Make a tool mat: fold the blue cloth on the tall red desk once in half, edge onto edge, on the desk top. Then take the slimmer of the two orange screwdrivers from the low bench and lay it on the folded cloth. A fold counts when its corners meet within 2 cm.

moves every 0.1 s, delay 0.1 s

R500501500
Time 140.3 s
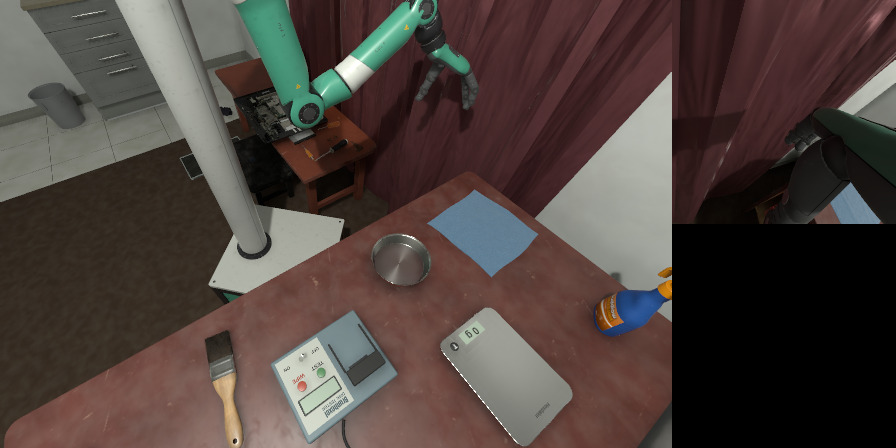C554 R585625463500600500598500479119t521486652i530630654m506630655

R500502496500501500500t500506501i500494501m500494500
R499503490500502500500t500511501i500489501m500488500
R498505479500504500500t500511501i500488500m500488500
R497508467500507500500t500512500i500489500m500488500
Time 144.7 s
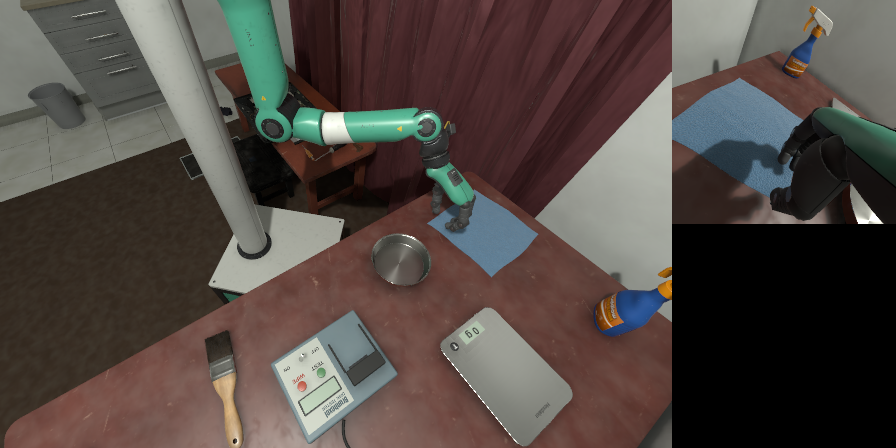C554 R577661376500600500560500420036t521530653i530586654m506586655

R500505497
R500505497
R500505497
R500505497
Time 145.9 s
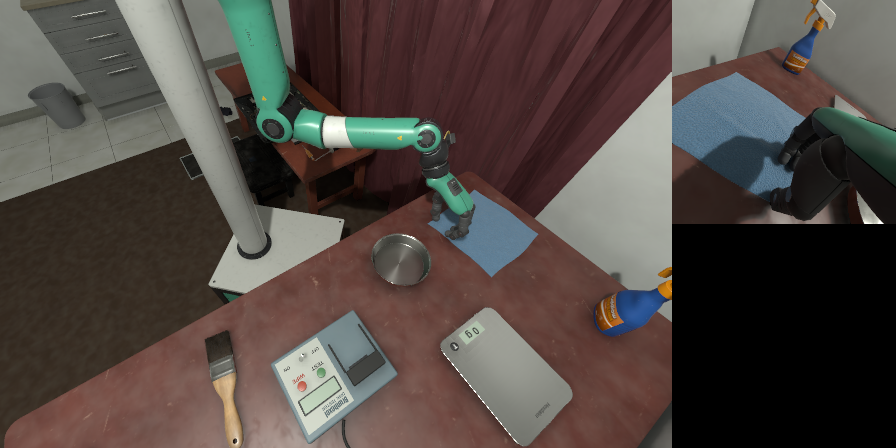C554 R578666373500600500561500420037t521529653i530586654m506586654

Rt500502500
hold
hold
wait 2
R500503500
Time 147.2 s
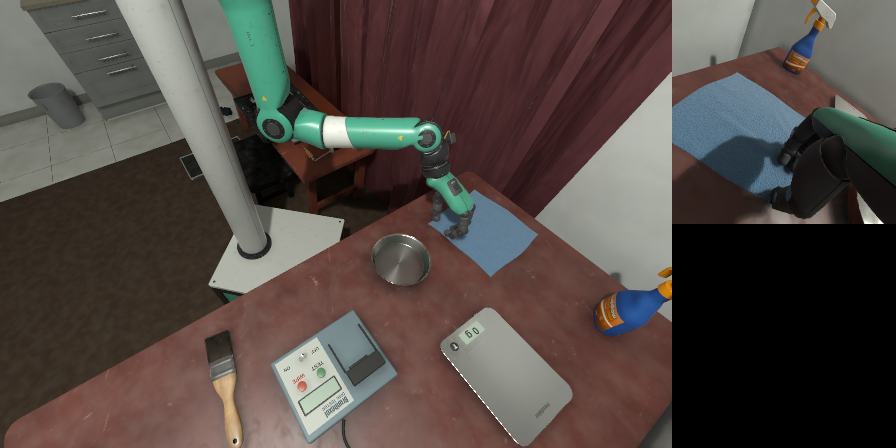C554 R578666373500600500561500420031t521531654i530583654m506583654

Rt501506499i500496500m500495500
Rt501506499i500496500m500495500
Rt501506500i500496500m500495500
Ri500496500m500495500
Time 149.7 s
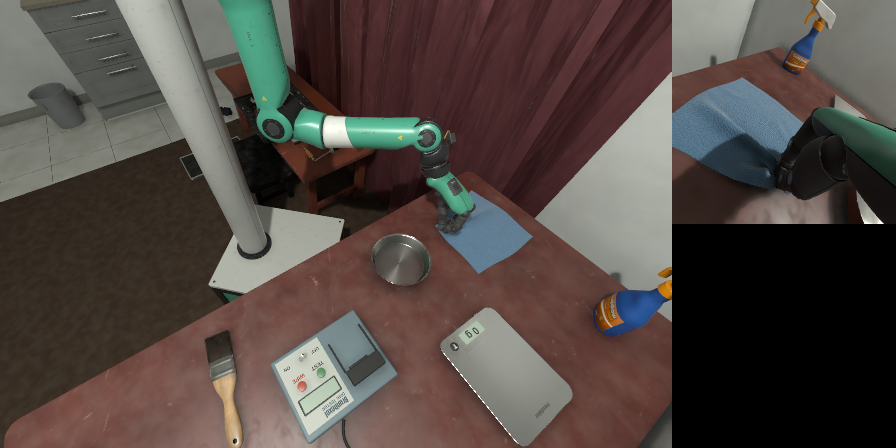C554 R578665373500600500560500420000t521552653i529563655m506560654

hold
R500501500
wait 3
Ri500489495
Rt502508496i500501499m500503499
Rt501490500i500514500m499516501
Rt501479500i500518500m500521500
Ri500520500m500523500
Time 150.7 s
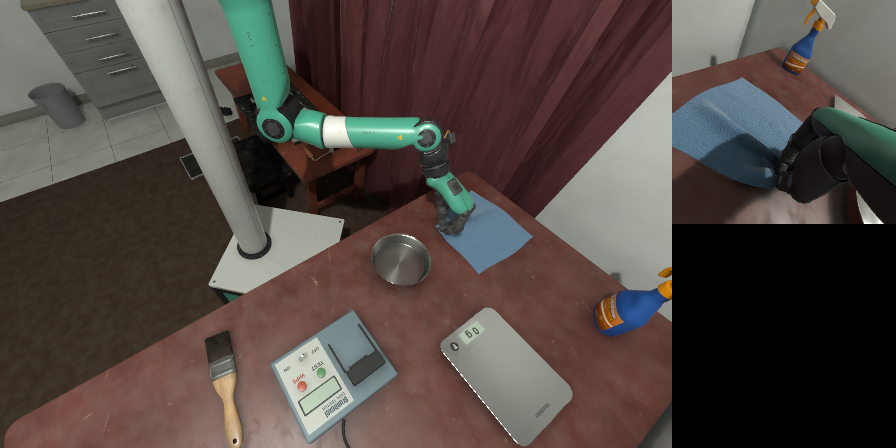C554 R578666373500600500560500420001t521549652i530571654m506570655

Rt500483500i500515500
Rm500508500
hold
hold
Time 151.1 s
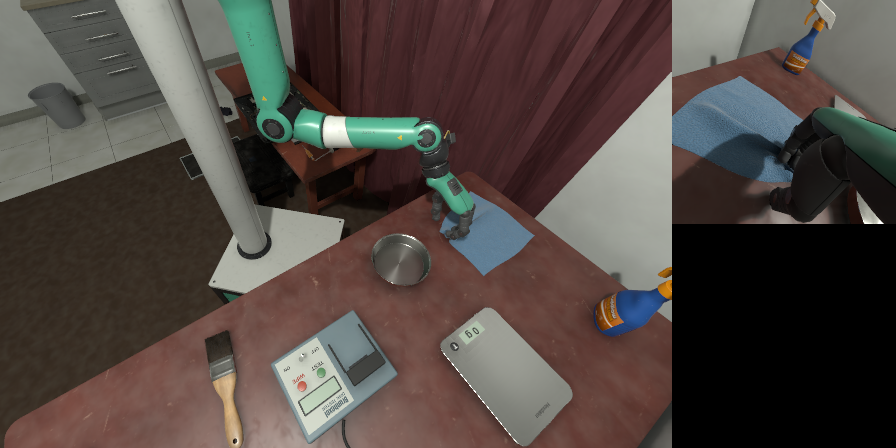C554 R578666373500600500560500420040t521528653i530589654m506588654

hold
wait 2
R500502500499500500500
R500503500498500499500
R500503501498500498500
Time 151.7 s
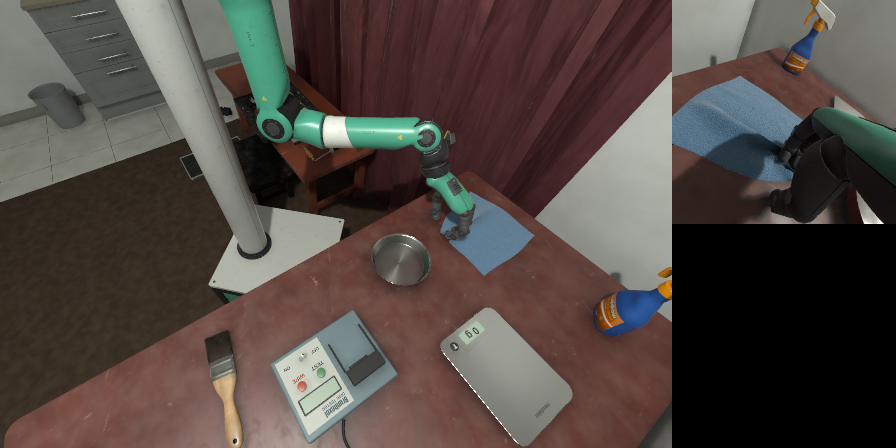C554 R578666373501600499560499420041t521527653i530589654m506589654

R499504500
R499504500
hold
Rt501500501
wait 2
Rt501505500i500496500m500495500
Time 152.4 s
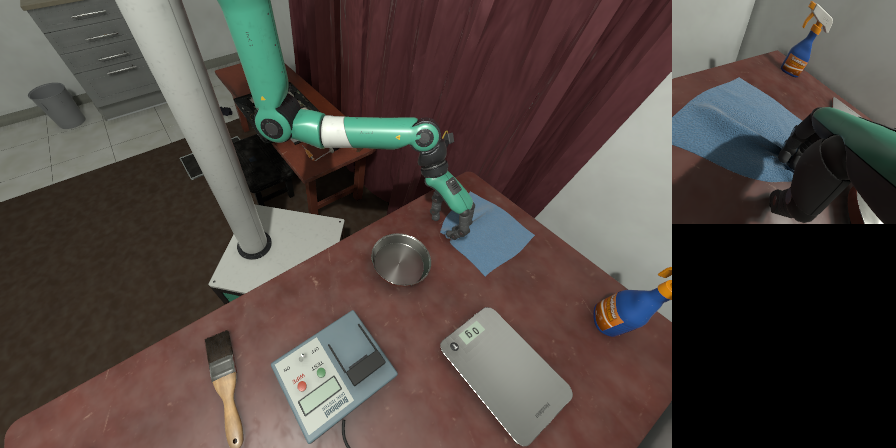C554 R578665373502600498561497420042t521527653i530589654m506589654

R499505500499500500500t500506500
Ri500496500m500495500
Rt500507499i500496500m500495500
Rt501507499i500496500m500495500
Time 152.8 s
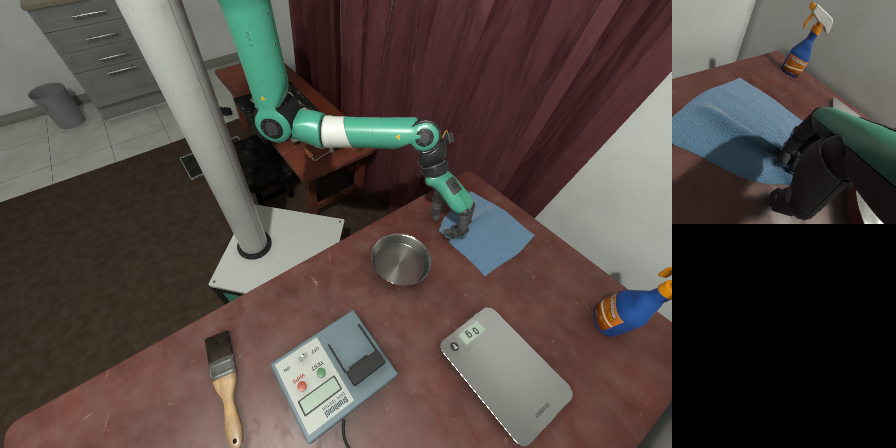C554 R578665373502600498561497421035t521529654i530585654m506583654

R499504499i500496500m500495500
Rt501506500i500496500m500495500
R500504500i500496500m500495500
Rt500505500i500496500m500495500
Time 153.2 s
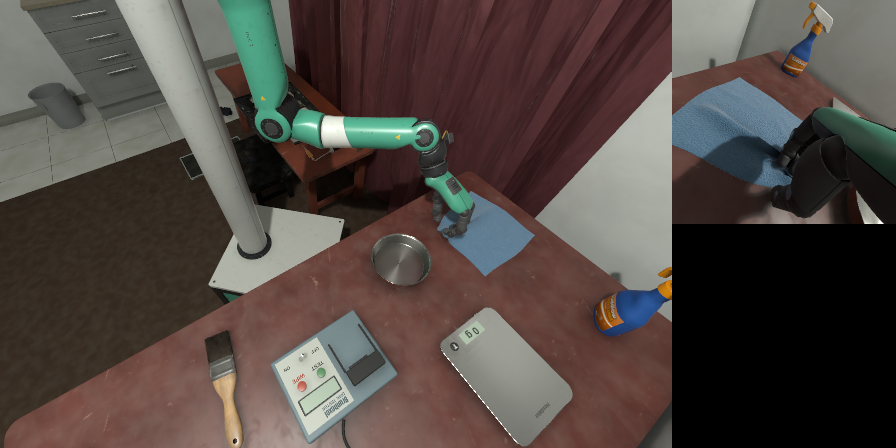C554 R578665373502600498561497421025t521533653i530580654m506577654

Rt500506500i500496500m500495500
Rt501507499i500496500m500495500
Rt501507499i500495500m500495500
R499504499t501507499i500495500m500495500
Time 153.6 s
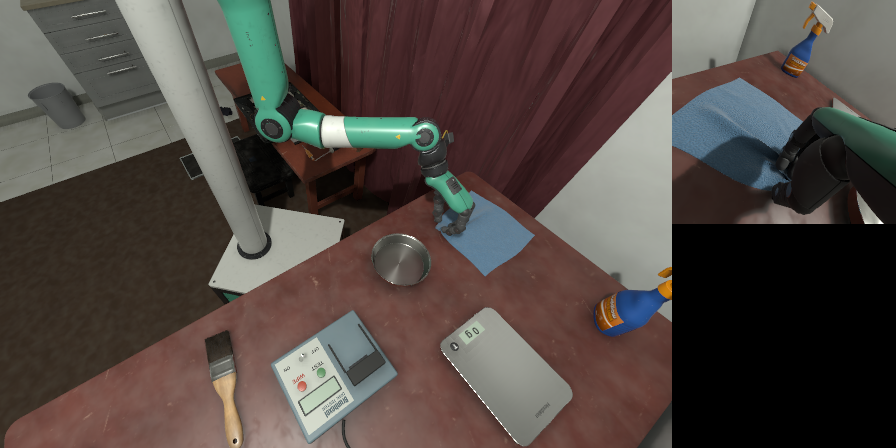C554 R578665373502600498561497421015t521537654i530575654m506571654

Ri500495500m500495500
Rt500505500i500495500m500495500
Rt500505500i500495500m500495500
R499504500t500505500i500495500m500495500
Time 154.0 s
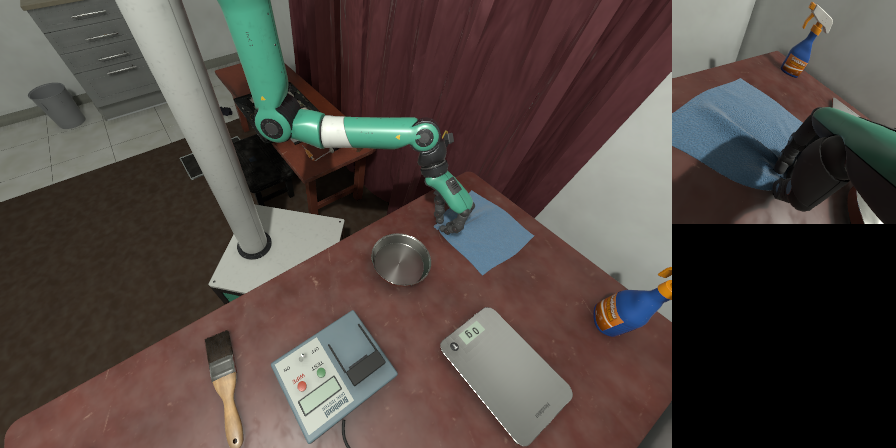C554 R578666373502600497561497421004t522542653i530569655m506565655

R499505500t500506500i500495500
Rt500507500i500494500
Rt500508499
R499505499t500509499
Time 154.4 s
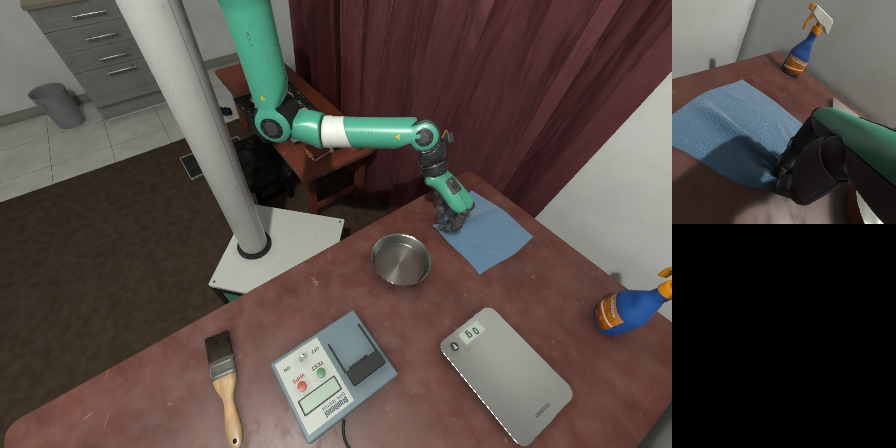C554 R578665373502600497561497421000t521545654i530563655m506561655

R499504499t500509499
Rt500509499
Rt500507498i500497499m500498499
R499505500t501511496i500494498m500497498
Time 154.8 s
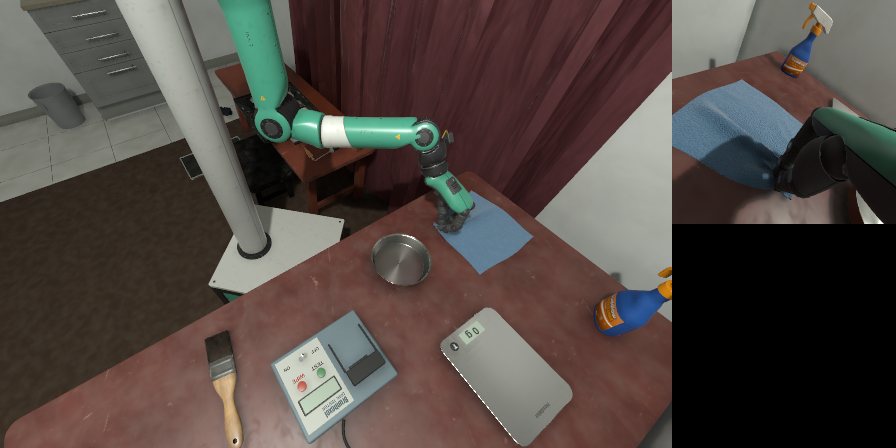C554 R578665373502600497561497421000t521549655i530561655m506561655

Rt501513495i499493497m500496498
hold
hold
R499505499
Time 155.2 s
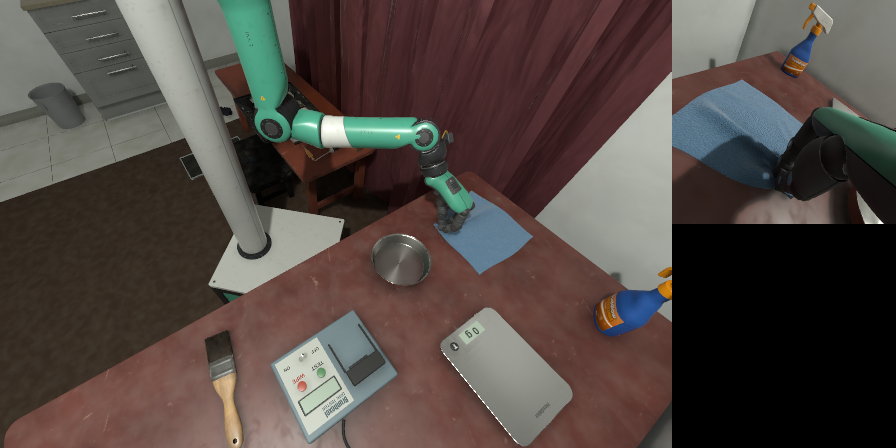C554 R578666373502600497561496421000t521549654i529561654m506561655

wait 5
R499501499t502517494i500490496m501495497
R500497498t503521493i500487495m501494497
R501490497
R502486497t503520493
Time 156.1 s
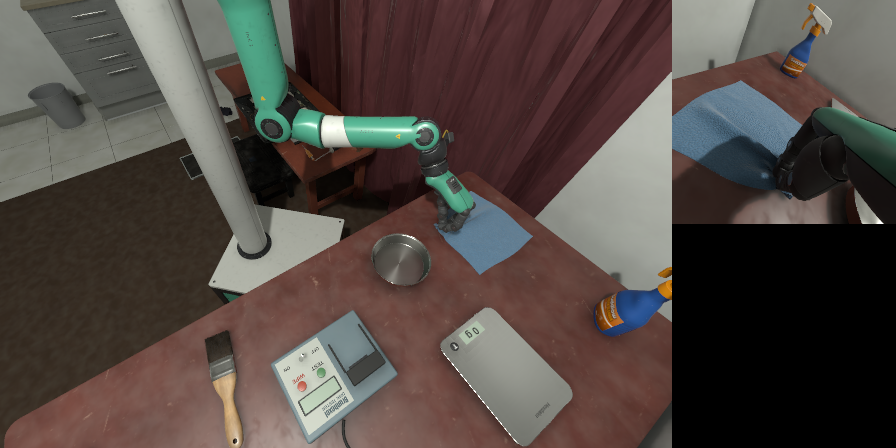C554 R578664373502600497561496420000t520551653i531562655m506559654

R502488497
R502492497
hold
Rt501500500i499502500m499505501
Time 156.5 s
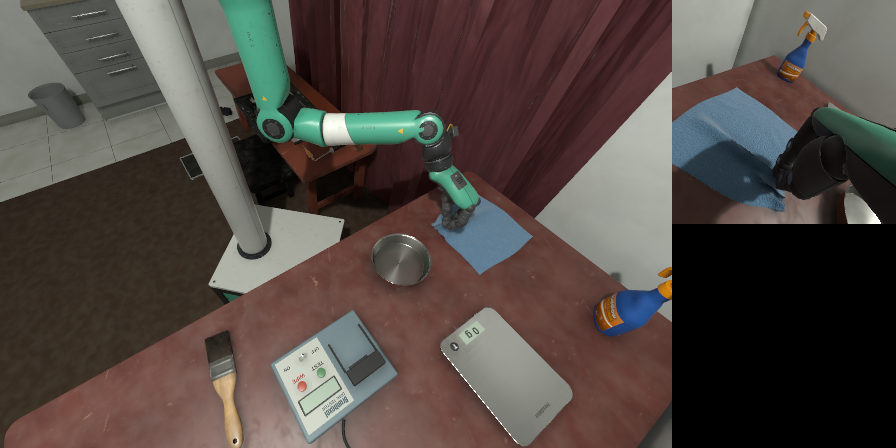C554 R579659371502600497561496420000t521551654i531562655m506559654

hold
Ri499502500
Rt501502499m500502500
Ri499499499
hold
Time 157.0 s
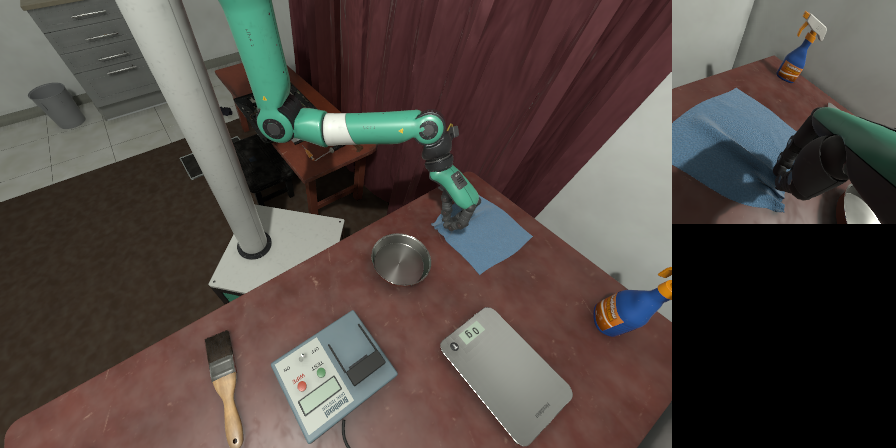C554 R579659371502600497561496420000t521550654i530565655m505564655

Rt501503499i500498499
Rt501504499i500497499m500499499
hold
Rm500499500
hold
hold
hold
hold
hold
hold
Rt501503499i500498499
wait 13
Ri500498500
hold
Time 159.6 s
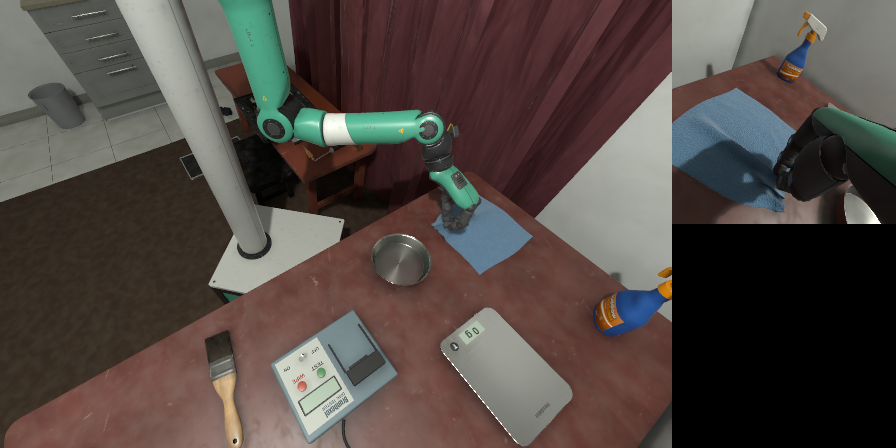C554 R579659371502600497561496420000t520551653i530565654m506564654

hold
Rt501502499
Ri500499499
hold
Rt501504499i500498499
R500502500500501500500t501503499i500499499m500500499
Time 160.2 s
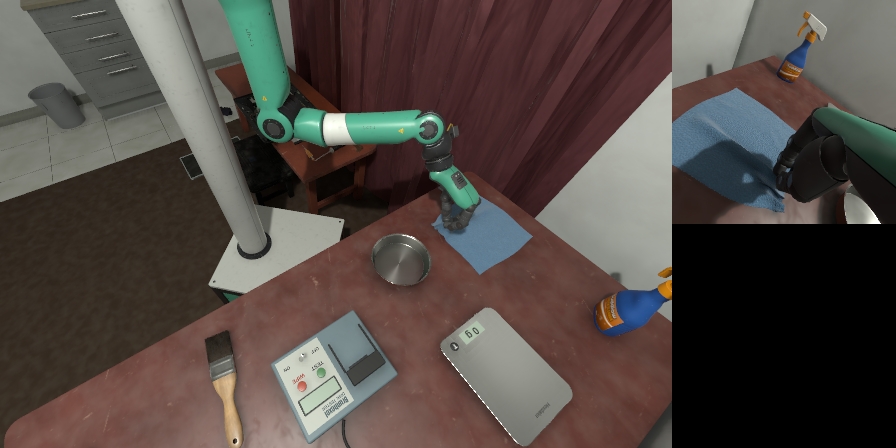C554 R579659371502600497561496420000t520551653i531565655m506563654

R498506502501504501500t501498500i500503500m500504500
R497510503502506501500t501492501i500509501m500508501
R497513503502506501500t501489501i500510501m500510501
R498513502501505501500t500492500
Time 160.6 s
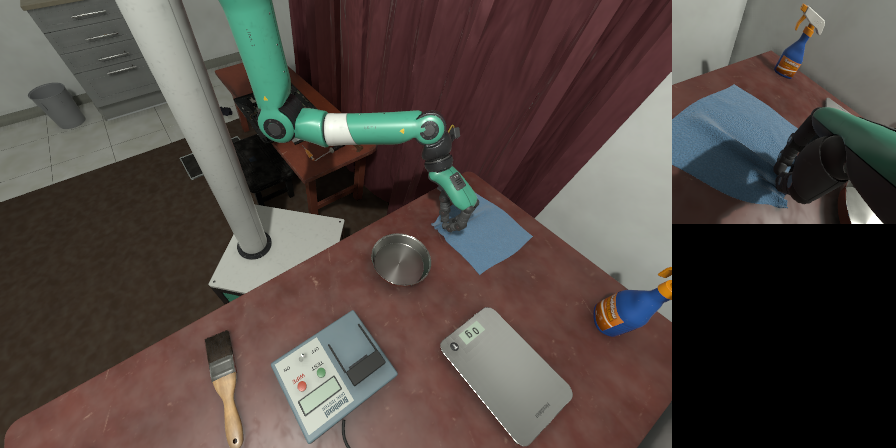C554 R578661372501600499556498417000t521549653i531569655m506567654

R499510501i499503500
R499507500t500499500i499500500
R500506500i499499499
R500505500
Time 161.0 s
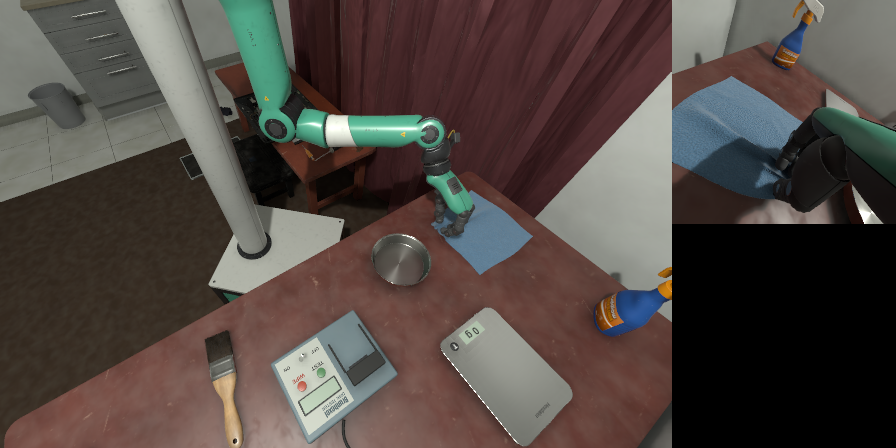C554 R577665373500600499553499415013t521541653i530576655m506574655

hold
Rt501501500m500501500
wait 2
R499503501t501495500i500505500m500506499
R498503502t501488500i500511500m501514499
R498503503t501480500i500515501m501516500
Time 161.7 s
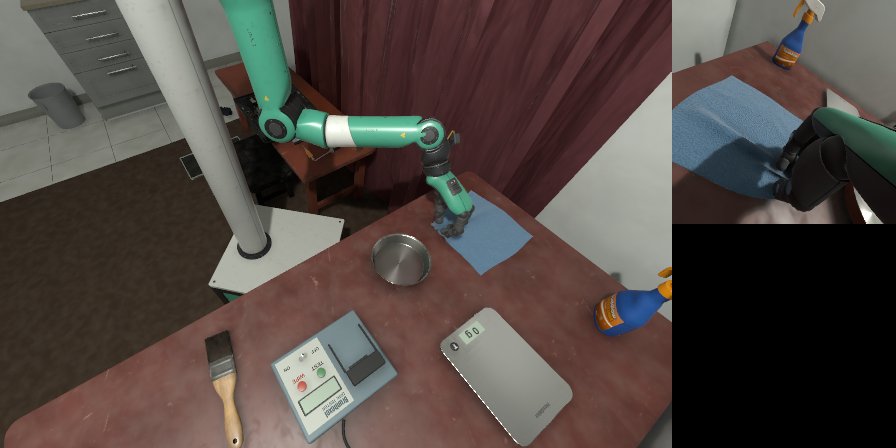C554 R577666373500600499553499415014t521541653i529576654m506576654

R498503503t501481500m500510501
R498503503t501485499i500506500
R497503503t500489499i500504500
R498503503t500494500i501503500
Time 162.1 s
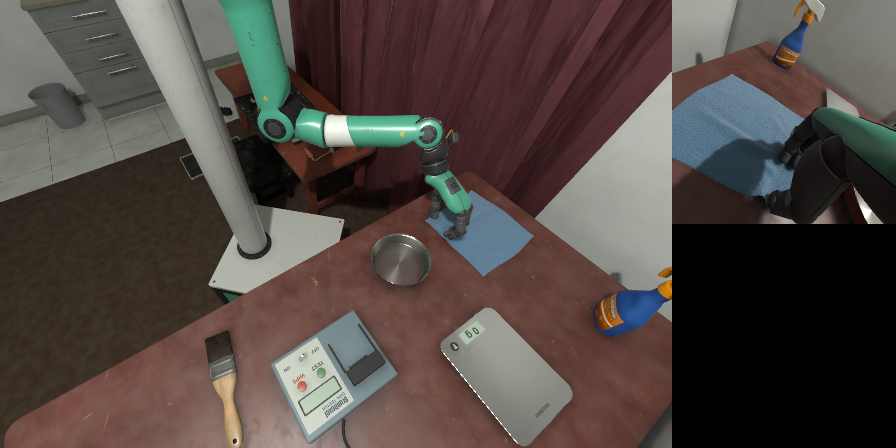C554 R577666374500600499553499415047t522522653i529588655m506590654

R498503503500500500500t499504501i501502500
R498503503t499508501
R497503503500500500500
R497503503t500507500i500499500m500499500
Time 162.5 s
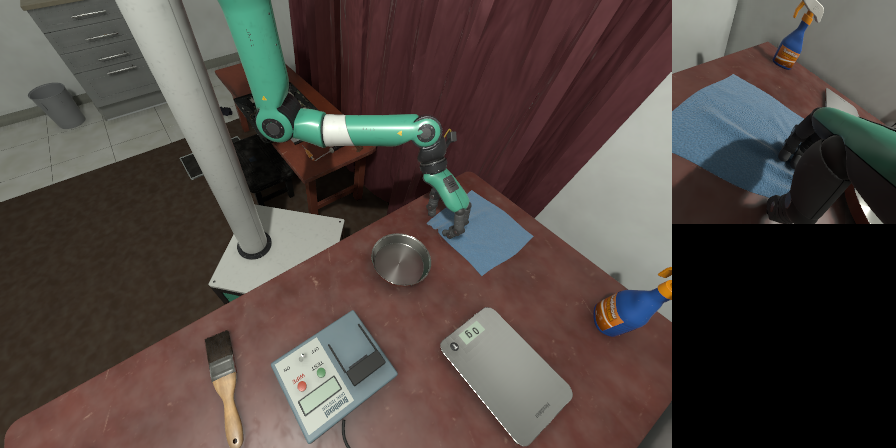C554 R576666375501600499553499415051t522520653i530592655m506591655

R498504503t500506500
hold
R499504500t500504500i499499500
R499504499499500500500
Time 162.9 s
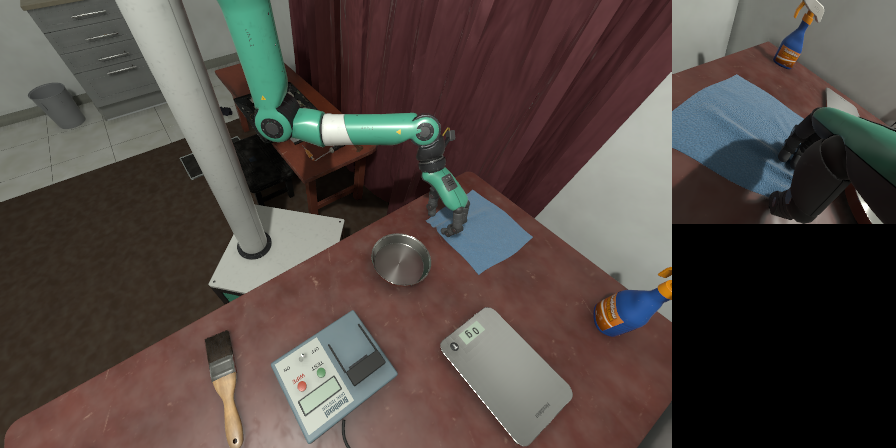C554 R576666376501600499553499415044t521525653i530591655m506590655

hold
R499503500t500505500i500497500m500497500
R499498499t500506500i500495500m500495500
R500494498i500495500m500495500
R502495496500500500500i500498500m500499500
